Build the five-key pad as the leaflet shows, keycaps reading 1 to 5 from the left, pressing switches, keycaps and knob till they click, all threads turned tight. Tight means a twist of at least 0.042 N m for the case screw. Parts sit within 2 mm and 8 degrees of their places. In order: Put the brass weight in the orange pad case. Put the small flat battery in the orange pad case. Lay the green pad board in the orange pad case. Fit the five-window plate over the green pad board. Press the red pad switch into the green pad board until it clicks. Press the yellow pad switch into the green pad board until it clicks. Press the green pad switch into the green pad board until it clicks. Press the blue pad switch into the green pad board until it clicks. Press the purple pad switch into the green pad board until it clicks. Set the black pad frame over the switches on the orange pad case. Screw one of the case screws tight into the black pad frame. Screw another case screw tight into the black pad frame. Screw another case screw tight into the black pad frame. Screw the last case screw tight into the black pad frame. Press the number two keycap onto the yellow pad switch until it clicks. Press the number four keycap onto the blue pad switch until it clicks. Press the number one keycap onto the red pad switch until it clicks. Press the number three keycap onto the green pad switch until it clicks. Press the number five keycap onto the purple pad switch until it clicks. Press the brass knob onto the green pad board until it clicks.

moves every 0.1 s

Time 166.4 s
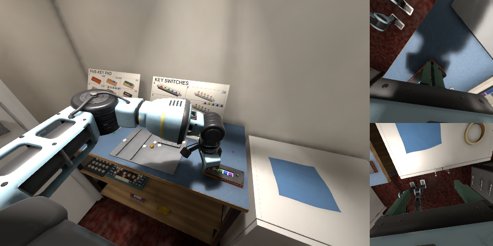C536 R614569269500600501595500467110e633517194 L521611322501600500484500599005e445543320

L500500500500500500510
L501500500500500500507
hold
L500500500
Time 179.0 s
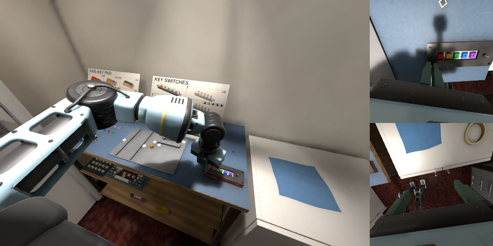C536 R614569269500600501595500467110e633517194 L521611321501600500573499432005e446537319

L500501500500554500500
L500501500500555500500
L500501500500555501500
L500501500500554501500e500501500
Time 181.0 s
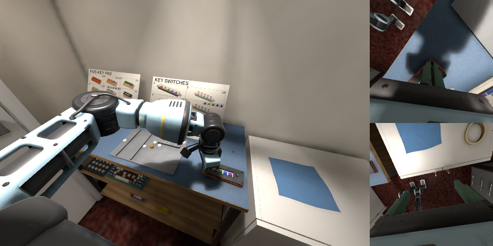C536 R614570269500600501595500467110e633517194 L521611322501600500485500599005e445544320

hold
L500501500500500500510
L500501500500500500507
hold
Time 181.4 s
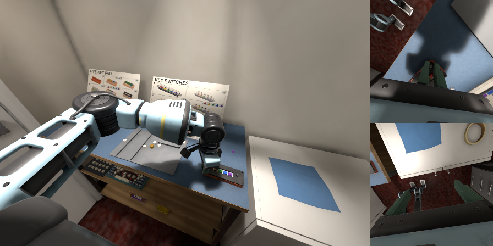C536 R614570269500600501595500467110e633517194 L521612322501600500485500599012e445544320

hold
L500499500500496500500
L500499500500477500500e501495500
L500500500500456500500
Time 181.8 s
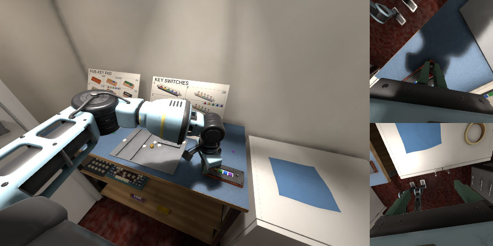C536 R614569269500600501595500467110e633516194 L521611322501600500461500592012e445542320

L500500500500447500500
L500499500500446500500e500498500
L500500501500446500500
L500500500500446500500e500494499
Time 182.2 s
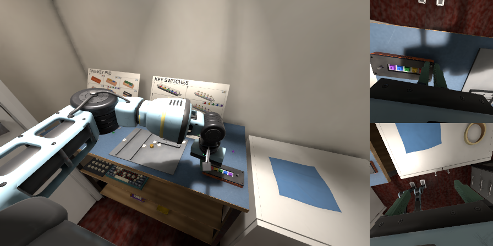C536 R614569269500600501595500467110e633517194 L521611322501600500406501535012e445542320

L499500500500446500500
L500499500500445500500
L500501500500445500500e500498500
L500500501500446500500
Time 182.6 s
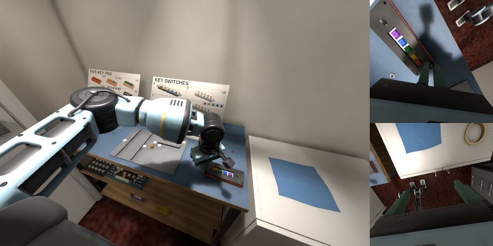C536 R614570269500600501595500467110e633517194 L521612322501600500411501454012e445541320

L500500500500446500500e500497500
L500500500500446500500
L500499500500446500500e501497500
L500499500500445500500
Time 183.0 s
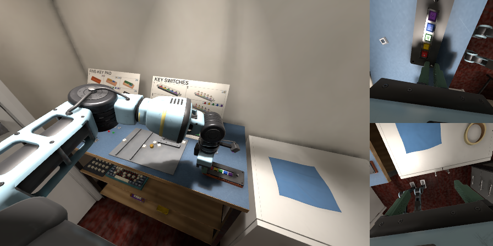C536 R614569269500600501595500467110e633516194 L521610322501600500475501403012e445539320

L499500500500445500500e501494499
L500500500500446500500
L500500500500446500500
L500502499500446500500e499498500
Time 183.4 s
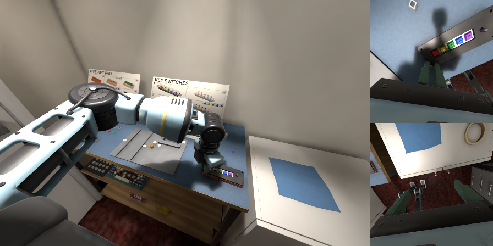C536 R614570269500600501595500467110e633517194 L521611322501600500554500416012e446538320

L500499500500445499500
L500499500500446500500e501493499
L500499501500446500500
L500500500500445500500
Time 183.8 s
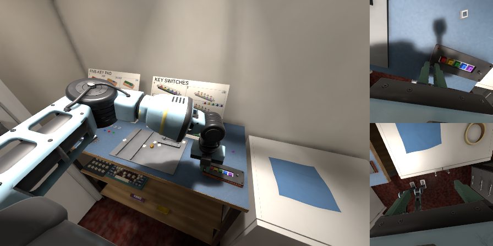C536 R614569269500600501595500467110e633517194 L521611322501600500599499483012e446536319

L500501500500445500500e502495499
L500501500500446500500
L500500500500447499500
L499500500500446499500e502494499
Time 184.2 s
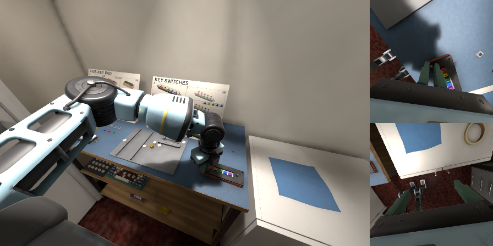C536 R614569269500600501595500467110e633517194 L520611322501600500579499561012e447535319

L500500500500446500500
L501500499500450500500
L500500500500468500500
L499500500500489500500
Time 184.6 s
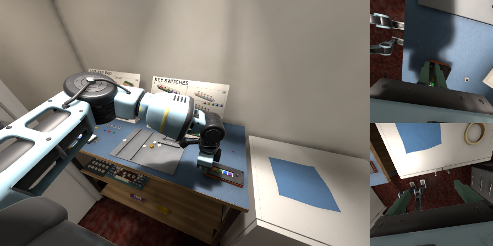C536 R614569269500600501595500467110e633517194 L521611322501600500532499595012e447532319

L500500500
L500500500
L500500500500500500488
hold
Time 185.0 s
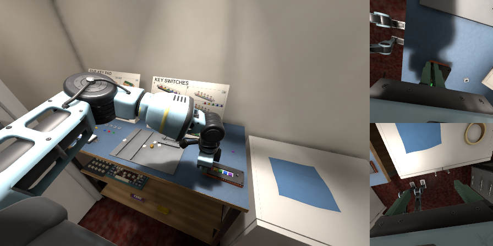C536 R614569269500600501595500467110e633517194 L520611322501600500531500595005e447533319

hold
hold
L500500500500504500500e502496499
L500500500500524500500
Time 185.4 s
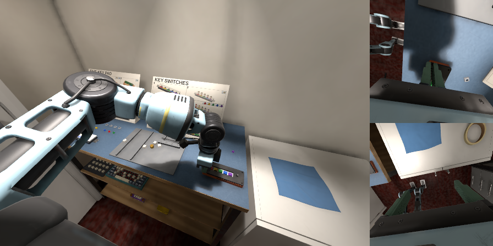C536 R614570269500600501595500467110e633517194 L521611322501600500538500593005e448532319

L500500500500544500500
L500500500500553500500
L500500500500554500500e499504501
L500500499500554500500
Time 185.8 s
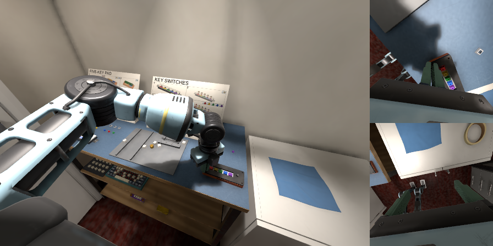C536 R614569269500600501595500467110e633516194 L521611322501600500593499538005e447534319

L500500499500555500500
L500500500500555500500e498505501
L500500500500555500500
L499500500500554500500e500501500
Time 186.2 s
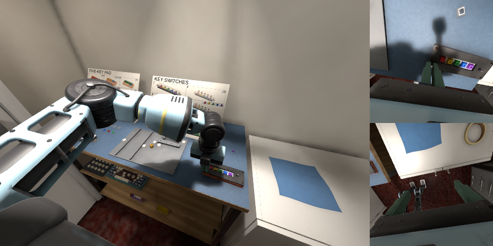C536 R614569269500600501595500467110e633517194 L521610321501600500591499458005e446536319

L499501500500555500500
L500501500500556500500
L500501499500555500500e499505501
L500501500500554500500
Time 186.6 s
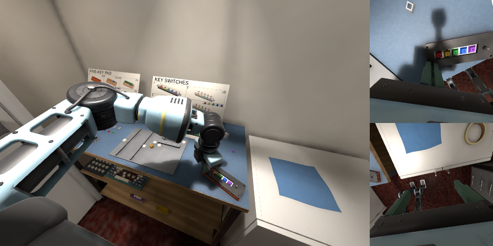C536 R614569269500600501595500467110e633516194 L520611322501600500530500405005e445538319

L500501500500555500500e500502500
L500501500500555500500
L501501500500555500500
L500501500500555500500e500502500
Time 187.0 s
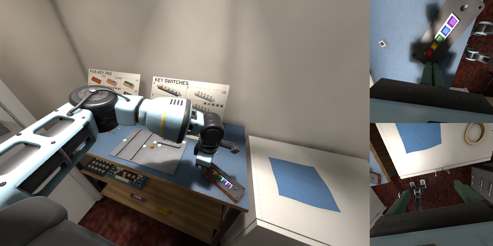C536 R614570269500600501595500467110e633517194 L521611322501600500449500414005e445540320

L500501500501555500500
L500501500501555500500
L500501500500555500500
L500501500500555500500e500503501
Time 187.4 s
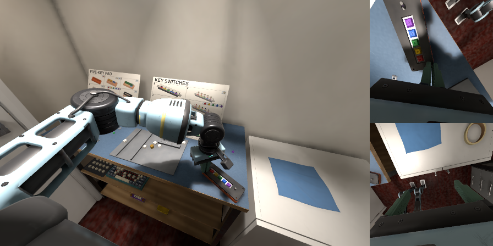C536 R614570269500600501595500467110e633517194 L521612322501600500402501479005e445542320

L500501500500554500500
L500501500500555500500e500501500
L500501501500555500500
L501501500500554500500
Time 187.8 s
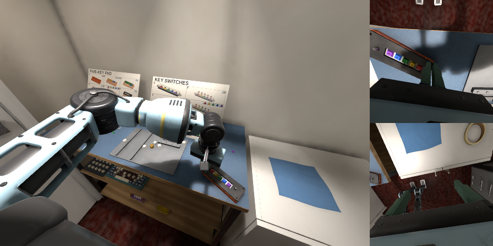C536 R614569269500600501595500467110e633517194 L520611322501600500419501559005e445542320

L501501500500554500500e500502500
L500501500500554500500
L500501499500551500500
L500501499500533500500
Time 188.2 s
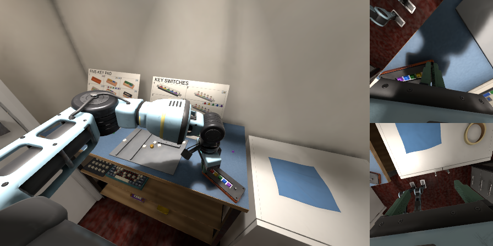C536 R614569269500600501595500467110e633517194 L521611322501600500481500598005e445543320

hold
L500501500500502500500
Le500497500
hold
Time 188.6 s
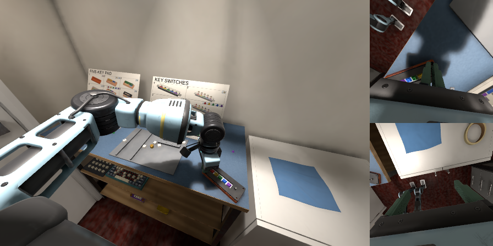C536 R614569269500600501595500467110e633517194 L521611322501600500486500599005e445543320

hold
L500501500500499500510
L500501500500499500507
hold
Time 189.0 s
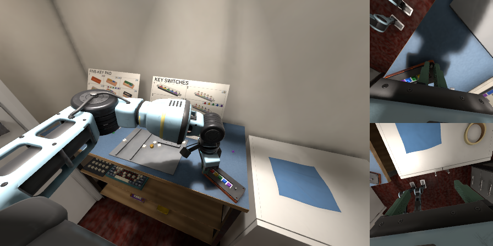C536 R614569269500600501595500467110e633517194 L520611322501600500486500599012e445543320

L500499500
L500499500500497500500
L500499500500480500500
L500500500500462500500
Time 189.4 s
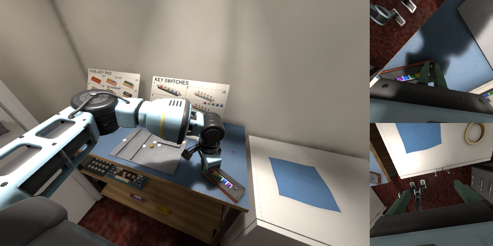C536 R614569269500600501595500467110e633517194 L520611322501600500465500594012e445543320

L500500500500454500500e500498500
L500500500500453500500
L500500500500453500500e501497500
L500500500500452500500
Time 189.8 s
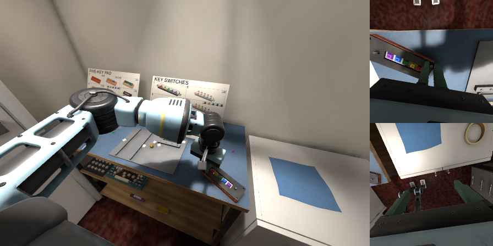C536 R614569269500600501595500467110e633516194 L520611322501600500412501548012e445541320

L500500500500452500500e500496499
L500500500500453500500
L500501500500453500500
L500502499500453500500e500498500
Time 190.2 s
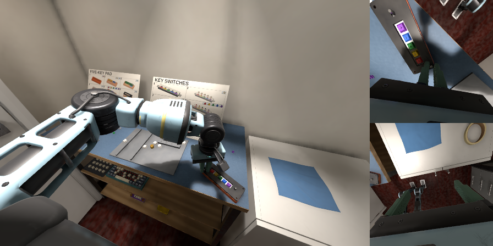C536 R614570269500600501595500467110e633517194 L521612322501600500403501478012e445542320

L500499500500452500500
L500500500500453500500
L500501500500453500500e501498500
L500502500500456500500
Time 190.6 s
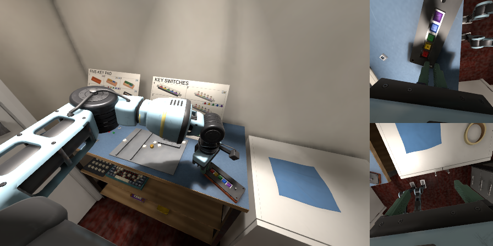C536 R614569269500600501595500467110e633516194 L520611322501600500441501419012e445540320

L500501500500473500500
hold
hold
hold
L500501500500500500488
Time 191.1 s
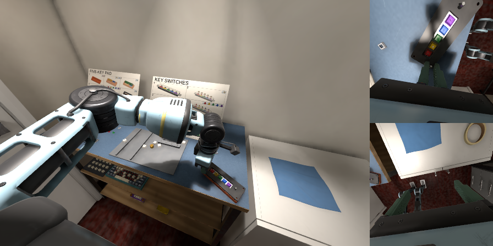C536 R614569269500600501595500467110e633517194 L520611322501600500455500411012e445540320

hold
hold
hold
L500501500500513500500
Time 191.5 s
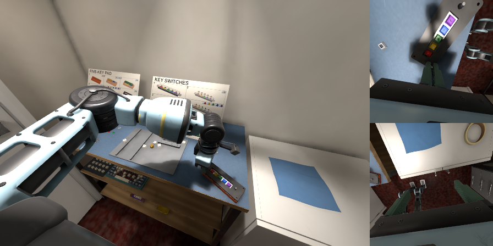C536 R614569269500600501595500467110e633517194 L520611322501600500453500412005e445540320

L500501500500535500500e500500500
L500501500500550500500
L500501500500554500500
L500501501500555500500e500502500
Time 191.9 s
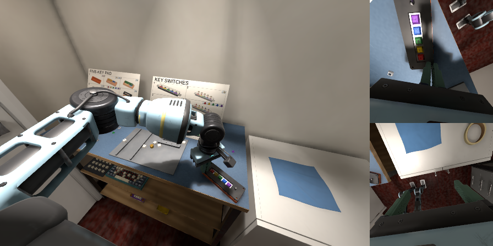C536 R614569269500600501595500467110e633517194 L520611322501600500406501466005e445541320

L500501500500555500500
L501501500500556500500e500501500
L501501500500555500500
L501501500500555500500
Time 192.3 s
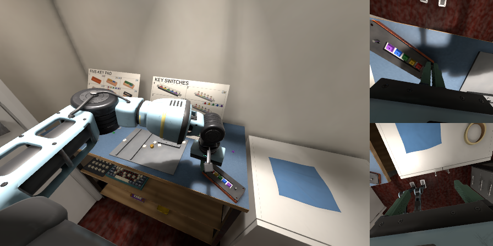C536 R614569269500600501595500467110e633517194 L520612322500600500412500547005e445542320

L501501500500555500500e499502500
L501501500500555500500
L500501500500554500500e499500500
L500501499500542500500
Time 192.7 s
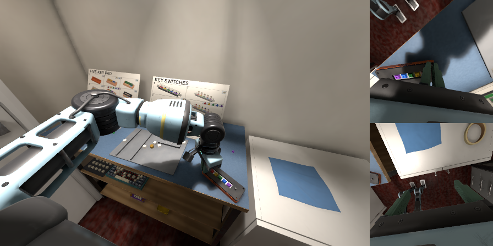C536 R614569269500600501595500467110e633517194 L521612322501600500473500596006e445543320

L500501500500521500500
hold
hold
L500501500500500500510
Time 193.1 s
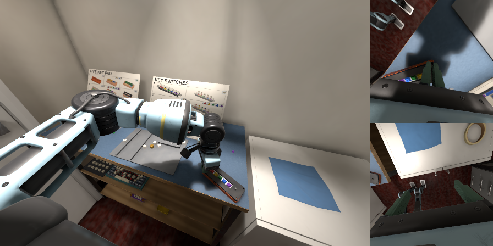C536 R614569269500600501595500467110e633517194 L521612322501600500483500599008e445543320

L500501500500500500507
hold
L500497499
L499493501500497500500
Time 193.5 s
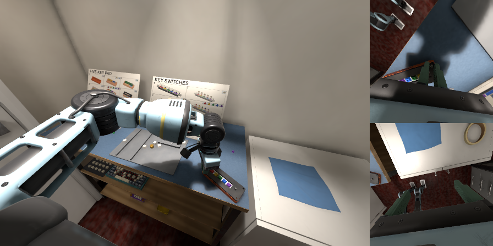C536 R614569269500600501595500467110e633517194 L520611322501600500483500598012e445543320

L494489508500483500500
L487488514500468500500
L481492519500460500500e482491500
L479497521500456500500
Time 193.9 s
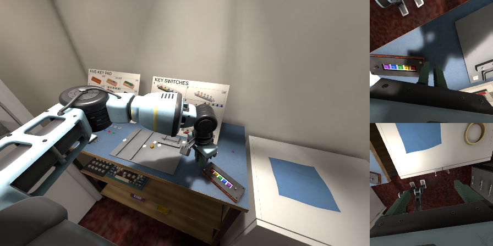C536 R614570269500600501595500467110e633517194 L514607329501600500438500578012e440540320

L480499521500454500500
L481500520500455500500
L481500520500455501500e486496499
L482500519500454501500e488495499
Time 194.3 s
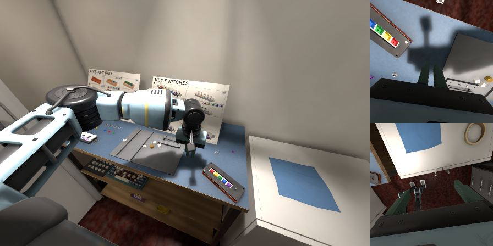C536 R614569269500600501595500467110e633517194 L506607337500600500402500520012e433539320

L482500518500454500500e487498499
L482500519500454500500e488500499
L482500520500455500500e490499499
L482501519500455500500e490500499
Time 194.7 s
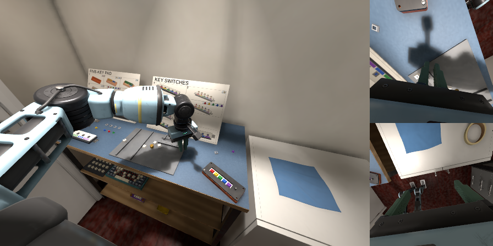C536 R614569269500600501595500467110e633517194 L498607346501600500412500452012e427539320

L482500519501455500500e488499498
L481500520501454500500e489499498
L479501522500454500500e490499498
L479502521500456500500e492501499
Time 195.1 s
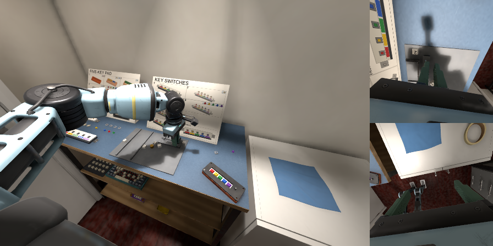C536 R614569269500600501595500467110e633517194 L489607355501600500464501407012e423538319

L482506518500465500500e493503499
L488509513500476500500e498502500
L494506507500487500500e499502500
hold
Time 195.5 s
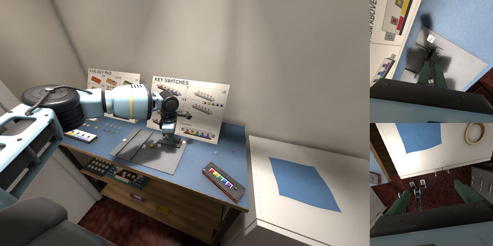C536 R614569269500600501595500467110e633517194 L484609360501600500494500400012e421539319

hold
hold
L500501500500493500500
L500501500500486500500
L501501499500484500500
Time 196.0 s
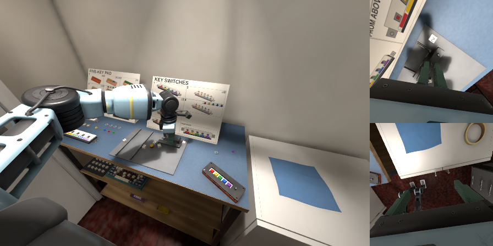C536 R614569269500600501595500467110e633517194 L484609360501600500505500400012e421539319

L501502499500484500500
L500504500500490500500
L500505500
L500506500
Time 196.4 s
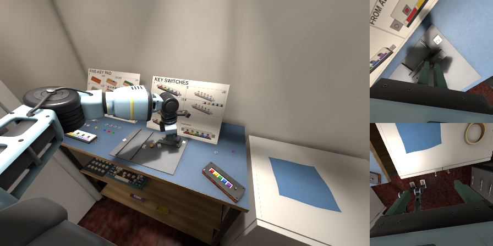C536 R614569269500600501595500467110e633517194 L485611360501600500520500402012e421540319

L500505500
hold
hold
hold
L500500500500500500488
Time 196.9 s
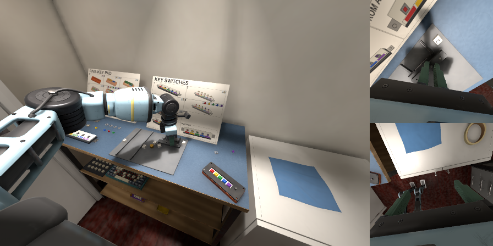C536 R614569269500600501595500467110e633517194 L485612360501600500520500402012e421541319

hold
hold
hold
L500496500
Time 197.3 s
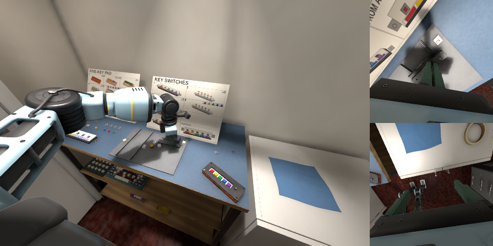C536 R614569269500600501595500467110e633517194 L485612360501600500520500402005e421541319

L500489500
L504483496500495500500
L512480490500486500500e505484499
L522484482500476501500
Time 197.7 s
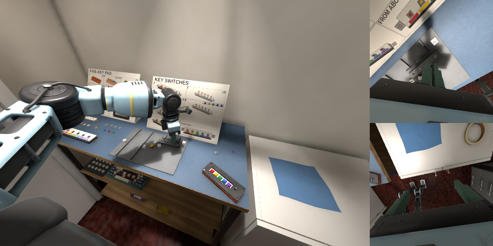C536 R614569269500600501595500467110e633517194 L488605357501600501534500406005e422537319

L532492474500468501500
L538498469500463500500
L539499469500461500500e528494502
L539500468500458500500e531493501
